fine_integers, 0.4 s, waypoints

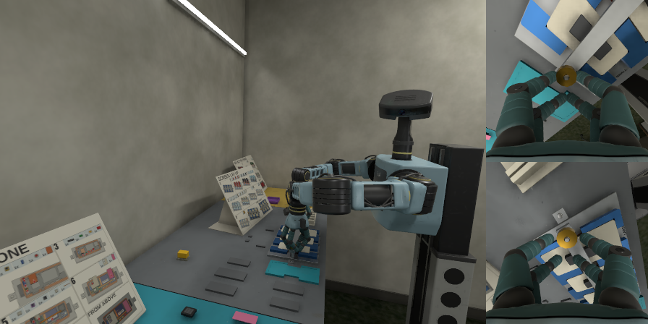R 417 -185 62, 0 0 -100, -86 51 0, 36, tips 18 -26 131, 19 26 131, -19 17 129, -19 -16 129. L 403 106 60, 0 0 -100, -80 -60 0, 23, tips 19 19 131, 19 -20 131, -19 -7 128, -19 7 128. Base. Camera 336 1069 521, 28 -95 -15, -96 -28 2
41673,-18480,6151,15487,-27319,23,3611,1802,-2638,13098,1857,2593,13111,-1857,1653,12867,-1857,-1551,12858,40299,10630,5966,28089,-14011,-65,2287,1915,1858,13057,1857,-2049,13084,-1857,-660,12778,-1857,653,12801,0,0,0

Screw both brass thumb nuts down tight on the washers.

40344,-18160,6169,24246,-19960,17,1906,1902,-1856,13098,1857,1832,13111,-1857,1835,13118,-1857,-1758,13105,40304,10640,6019,28089,-14006,-59,802,1902,1079,12800,1857,-636,12617,-1857,-315,12687,-1857,336,12680,-12,-4,-4
